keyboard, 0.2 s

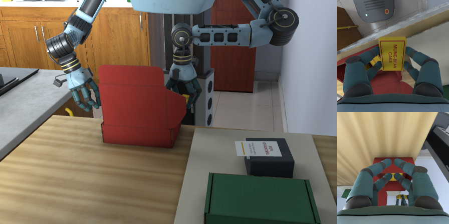R -273 514 1122, 37 93 -7, 21 0 98, 3, tips 18 -10 131, 19 9 131, -19 10 131, -19 -9 131. L 32 505 1119, 0 100 0, 83 0 -56, 45, tips 19 30 130, 19 -31 131, -19 -31 131, -19 31 131. Base. Camera 616, -2 44 90, 100 3 0

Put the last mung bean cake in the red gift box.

R> x1 L> a47 f3 s7 q10 x15
